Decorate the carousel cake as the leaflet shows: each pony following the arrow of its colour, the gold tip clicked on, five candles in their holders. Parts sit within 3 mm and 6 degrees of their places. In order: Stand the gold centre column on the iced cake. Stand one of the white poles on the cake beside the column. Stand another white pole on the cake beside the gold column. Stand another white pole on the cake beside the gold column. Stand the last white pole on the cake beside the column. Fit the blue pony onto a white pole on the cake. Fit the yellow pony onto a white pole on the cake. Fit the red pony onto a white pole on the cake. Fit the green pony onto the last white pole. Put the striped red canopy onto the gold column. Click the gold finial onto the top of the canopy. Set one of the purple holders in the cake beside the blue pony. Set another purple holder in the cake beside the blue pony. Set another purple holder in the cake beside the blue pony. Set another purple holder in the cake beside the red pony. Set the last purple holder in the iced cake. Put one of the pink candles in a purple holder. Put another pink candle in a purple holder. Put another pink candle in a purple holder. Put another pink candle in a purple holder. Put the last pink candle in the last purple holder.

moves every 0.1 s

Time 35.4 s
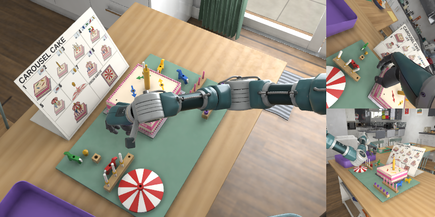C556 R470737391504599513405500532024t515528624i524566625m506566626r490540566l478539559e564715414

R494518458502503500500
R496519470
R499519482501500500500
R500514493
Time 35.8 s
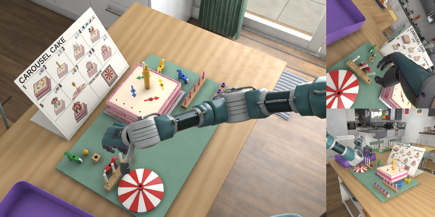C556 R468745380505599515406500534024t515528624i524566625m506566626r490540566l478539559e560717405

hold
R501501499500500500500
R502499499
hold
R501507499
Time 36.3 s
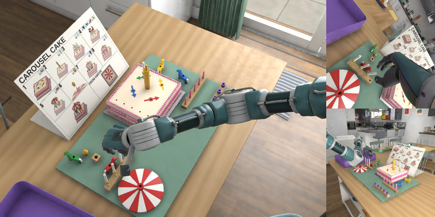C556 R468746380505599515406500534024t515528624i524566625m506566626r490540566l478539559e561718405

R501520499
R502531499
R501535499
R501533499
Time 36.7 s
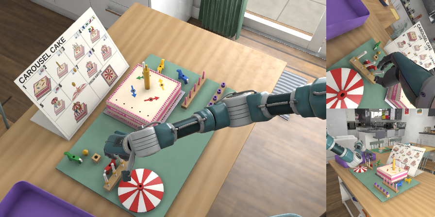C556 R468757380506599515406500534024t515528624i524566625m506566626r490540566l478539559e563721403

R502527499
R502517499
hold
hold
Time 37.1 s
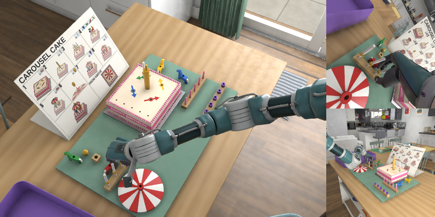C556 R468765380506599515406500534024t515528624i524566625m506566626r490540566l478539559e564723402

hold
Ri500499500m500499500
Rt500505500i500495500m500494500
hold
Ri500495500m500494500
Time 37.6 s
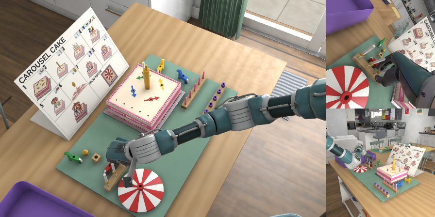C556 R468765380505599515406500534015t515532624i524562625m506561626r490540566l478539559e564723402

Rt500504500i500495500m500494500
Rt500504500i500495500m500494500
Rt500504500i500494500m500499499
Rt500502500i500494500
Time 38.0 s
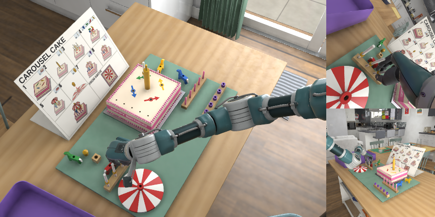C556 R468765380505599515406500534008t515534625i524556626m506558626r490540566l478539559e564723402

Rt500499500i500494500
Rt500504499i499498499m500495499
Rt501509497i499497498m500493498r500500498l501501498
Rr500500497
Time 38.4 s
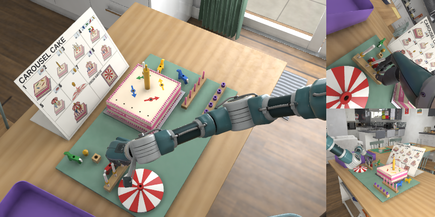C556 R468765380505599515406500534006t515535624i524555626m506557626r490540565l479539558e564723402

Ri499497498l501501497
Rr500500497
Rr500500497l500500498
Rl500500498
Rr500500497l500500498
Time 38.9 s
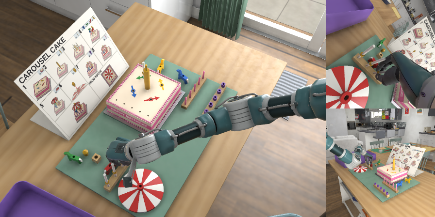C556 R468765380505599515406500534005t516536624i524555625m506557626r490540561l479540555e564723402

hold
R501491499t500507498r500501497l500501498
R501479500
R501470506500501500500
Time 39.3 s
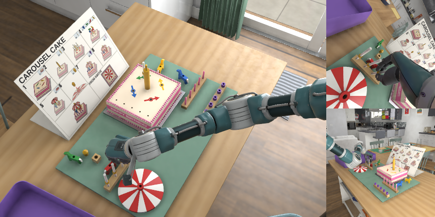C556 R468760380505599515406500534006t516536624i524555625m506557626r490541558l478541553e564722403

R502469516500502500500m500495498r500501499l500501498
R503473531500504500500
R505476544499506500500e504489526
R506480552499508501500r500501499e507488529
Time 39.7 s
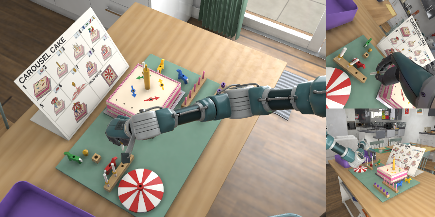C556 R469749395506599513408500540006t516536624i524555625m506557626r490542557l478542551e564718410

R506482555500508501500
R505485555500508500500
R505485555500508500500
R505485555500508501500
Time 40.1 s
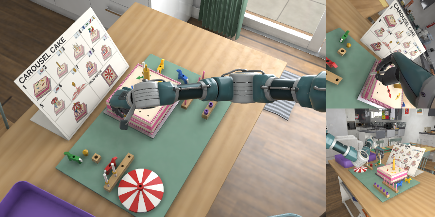C556 R471743418507599512414500550006t516536624i524555625m506557626r490542556l478542551e568714420

R506486555500508501500
R506488556500508501500
R506490556500508501500
R506496552500507501500
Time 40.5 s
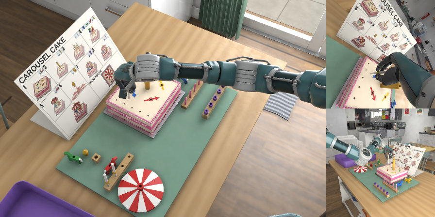C556 R472739441507599511420499560006t516536624i524555625m506557626r490542556l478542551e571709428

R506503544500506501500
R505511531500504501500
R503515517500503501500
R502513506
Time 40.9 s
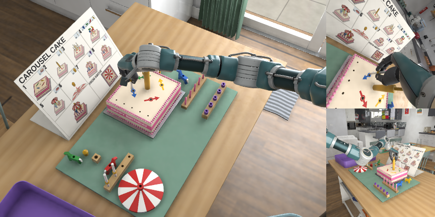C556 R473744453507599509423499564006t516536624i524555625m506557626r490542556l478542551e573708431

hold
R501500500
hold
hold
R502499499501500499500
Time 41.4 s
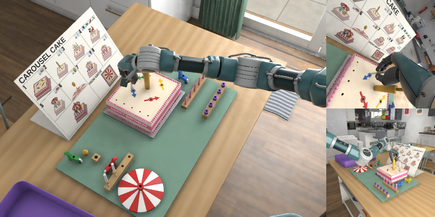C556 R473745453506599510424499564006t516536624i524555625m506557626r490542556l478542551e573708431

R501500499501500497500
R501500499501500496500
R501500499502500495500
R502501499502500496500
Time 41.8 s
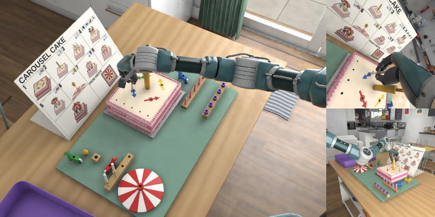C556 R473746453512599512423501564006t516536624i524555625m506557626r490542556l478542551e570707429

R501503499
R501504499
R501504499
R502503499
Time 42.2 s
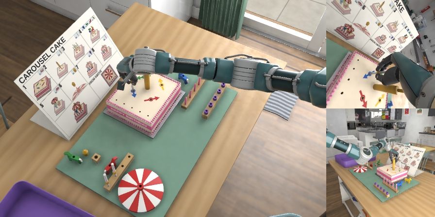C556 R473747453513598512424502564006t516536624i524555625m506557626r490542556l478542551e570707428

R502502499
R502501499t499507498
R501502499
R501503499
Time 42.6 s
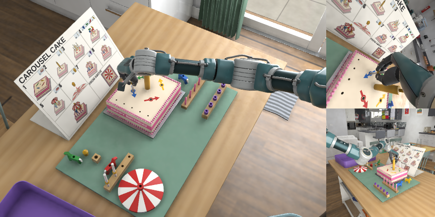C556 R473749453513598512424502564006t515535624i524555625m506557626r490542556l478542551e570708428

R501504499
R501504499
R502505499
R502505499
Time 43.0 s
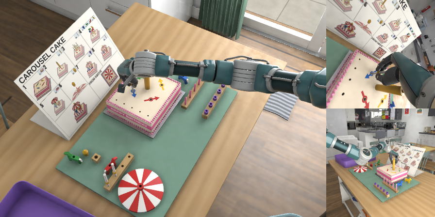C556 R473751453513598512424502564006t515535624i524555625m506557626r490542556l478542551e570708428

R502505499
R501504499
R501505499
R501504499
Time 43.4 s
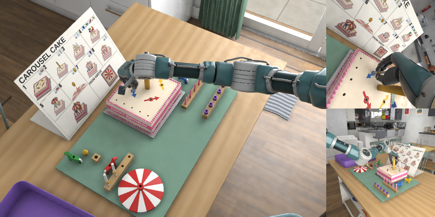C556 R473753453513598512424502564006t515535624i524555625m506557626r490542556l478542551e570709427

R502503499
R502502499
R502502499
R501502499
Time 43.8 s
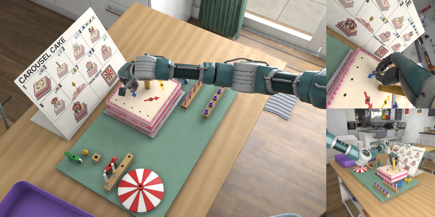C556 R473755453513598512424502564006t515535624i524555625m506557626r490542556l478542551e570710427

R501501499
hold
hold
Rt500505499i500498500m500497499
Rt500501500i500499500m500499500
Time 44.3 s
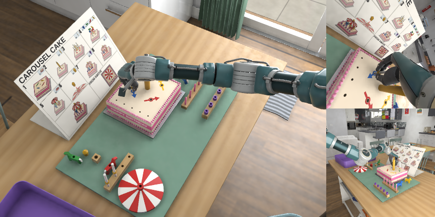C556 R473755453513598512424502564006t515535624i524555625m506557626r490542556l478542551e570710427

Rt500499500i500501500m500501500
Rt500499500i500502500m500502500
Rt500498500i500503500m500502500
Rt500498500i500503500m500503500
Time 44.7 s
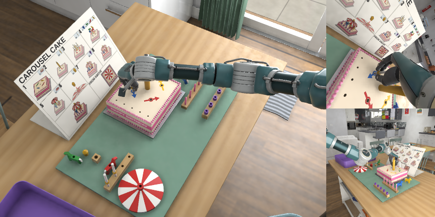C556 R473755453513598512424502564010t515533624i524557625m506559626r490542556l478542551e570710427

Rt500493500i500508500m500507500r500499502l500499501
Rt500495500i500508500r500497503l501497503
Rt500496500r500499506l501498505
Rr500499504l500499503
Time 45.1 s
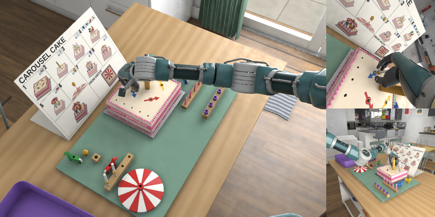C556 R473755453513598512424502564022t515528624i524565625m506566626r490540560l479539554e570710427

Rr500500503l500500502
Rm500500499r500500502l500500502
R502495499r500500502
R501483499r500500502e498492505
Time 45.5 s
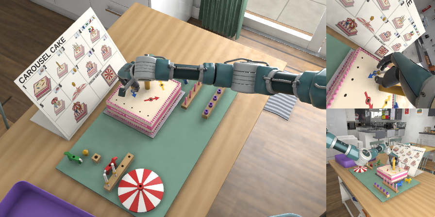C556 R473755453513598512424502564023t515527624i524566625m506566625r490540563l478539557e570710427

R501469498r500500502l500500502
R500460498r500500502
R500461494
R499470486499500501500l501500501
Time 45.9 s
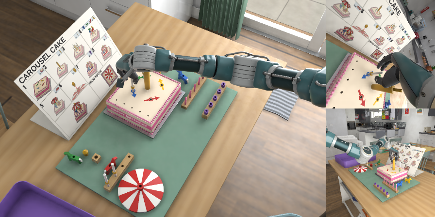C556 R473741452513598513424502564024t515527624i524566625m506566625r490540565l478539559e569705430

R498481474
R496493460498500502500
R495499450498500502500
R494502445498500502500
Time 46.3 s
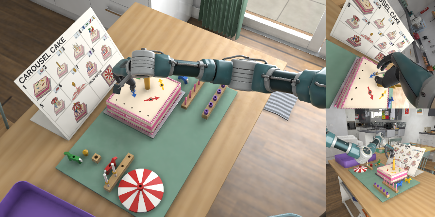C556 R471737438511599510424502564024t515527624i524566625m506566625r490540566l479539559e567707426

R494501443497500503500
R494501443497500503500
R495502444498500503500
R494502444498500502500e487506476
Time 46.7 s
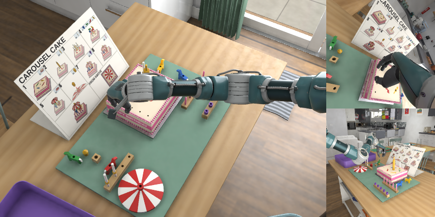C556 R468738415507600507424501564024t515527624i524566625m506566625r490540566l479539559e563712416

R494502443497500502500
R494502444497500503500
R494502444498500503500
R494502445498500503500
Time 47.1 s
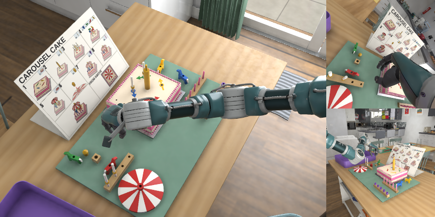C556 R465739391503600503424500564024t515527624i524566625m506566625r490540566l479539559e558715405

R495502448498500502500
R497507457498500502500
R497510469
R499515482499500501500
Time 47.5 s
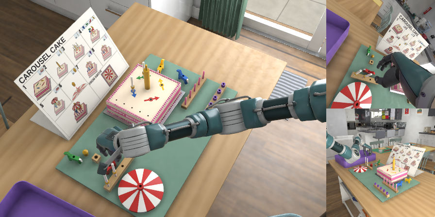C556 R463742373501600501424500565024t515527624i524566625m506566625r490540566l479539559e555716393

R500515491
R502510497
hold
R501499499
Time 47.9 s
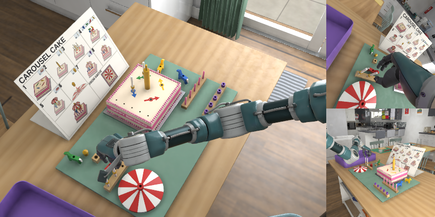C556 R463746371500600500424500565024t515527624i524566625m506566625r490540566l479539559e556718392

hold
R501499499
R501502500
R501510500
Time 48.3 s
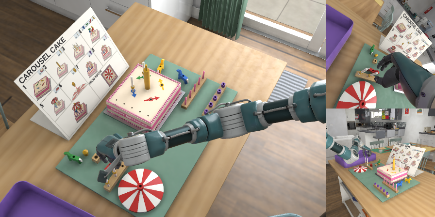C556 R463746371500600500424500565024t515527624i524566625m506566625r490540566l479539559e556718392

R500519499
R501525499
R501527499e504504500
R502527499
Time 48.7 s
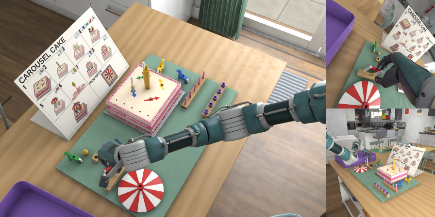C556 R463756371500600500424500565024t515527624i524566625m506566625r490540566l479539559e557720391

R502525500
R502520499
R502514499
R501506499500499501500
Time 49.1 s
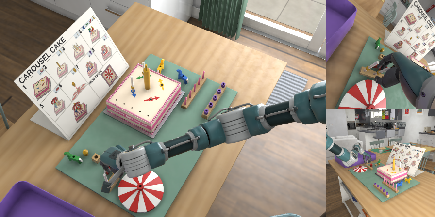C556 R463765371500600500424500565024t515527624i524566625m506566625r490540566l479539559e559722390

hold
hold
hold
Rt500504500i500496500m500497500
Rt500505500i500495500m500496500
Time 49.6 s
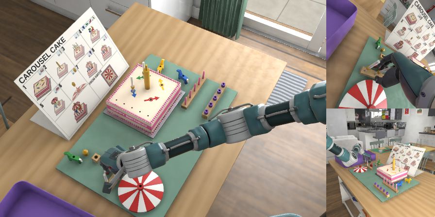C556 R463765371500600500423500564022t515528624i524565625m506566625r490540566l479539559e559722391

Rt500505500i499495500m500496500
Rt500505500i499495500m500496500
Rt500505500i500495500m500496500
Rt500505500i500495500m500496500
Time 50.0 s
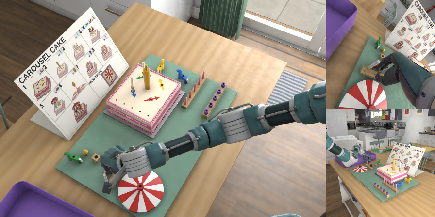C556 R463765371500600500423500564010t515534625i524559626m506560625r490540566l479539559e559722391

Rt500505500i500494500m500495500
Rt500500499i500496500m500501500
Rt500505498i499498499m500499499
Rt501510496i499497498m500497498r500500498l500500498
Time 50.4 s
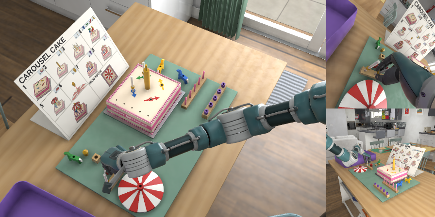C556 R463765371500600500423500564008t515535625i524555626m506560625r490540566l479539559e559722391

Rt501511497m500495498r500500497
Rt501508498l501500497
Rr500500497
Rr500500497l501501498
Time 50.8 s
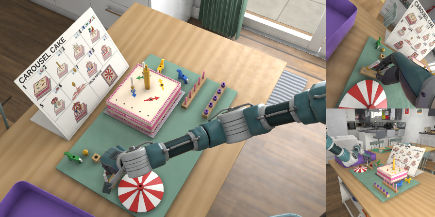C556 R463765371500600500423500564006t515537624i524556625m507559625r491540563l479539556e559722391

Rl500500498
Rt501508498r500500497l500500498
hold
R501495499t501509497r499500497l500501498
R501484499i499496498r499501498l500501498
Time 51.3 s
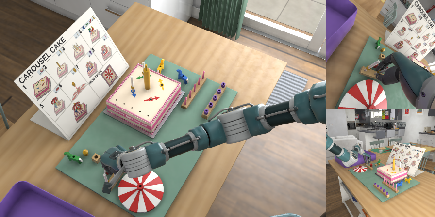C556 R463765371500600500423500564006t515537624i524556625m507559625r491540559l479540553e559722391

R502472501m499495498
R504467506r500501499l500501499
R508469515500501500500r500501499l500501499
R513475528500502500500r500501499
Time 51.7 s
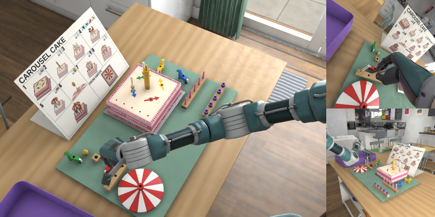C556 R464753374499600500423500564005t515537624i524556625m506559625r490541557l478541552e559720394

R518481538500503500500t501509497r500501499l500501499
R521484545500503500500t501510497i499495499m500494498r500501499
R522484547500503500500r500502499e517497537
R523483548500503500500
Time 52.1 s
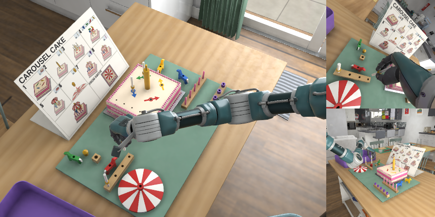C556 R471746392499600500426499567005t515537624i524556625m506559625r490542556l478542551e565721408

R523483548m500494497
R522484547500502499500
R522484548500503499500
R522484548501503500500
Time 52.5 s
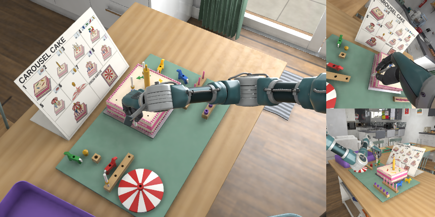C556 R480740412499600500429500570005t515537624i524556625m506559625r490543556l478542551e574718422

R523483548501503500500
R523483548500503500500
R523484548500503500500
R522484547500503500500e524484527
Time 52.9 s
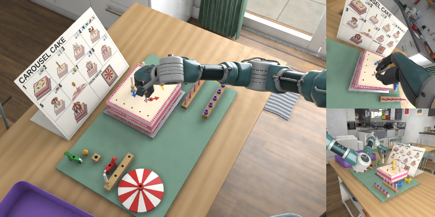C556 R489733433499600500432499573005t515537624i524556625m506559625r490543556l478542551e584714434

R522484547501503500500
R521483546501503500500
R520486542500503500500
R517491536500502500500
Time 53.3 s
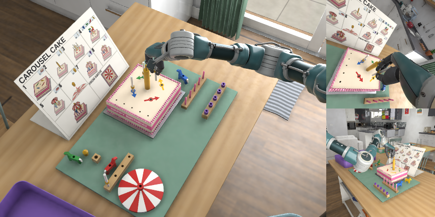C556 R497727452499600500435499576005t515537624i524556625m506559625r490543556l478542551e593707443

R514500527501502500500
R509513517
R506526508
R503536502
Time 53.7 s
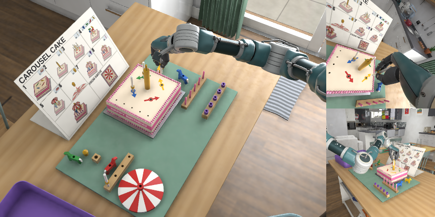C556 R501732461499600501436498577005t515537624i524556625m506559625r490543556l478542551e598708444

R502537500
R501531499
R502521499
hold
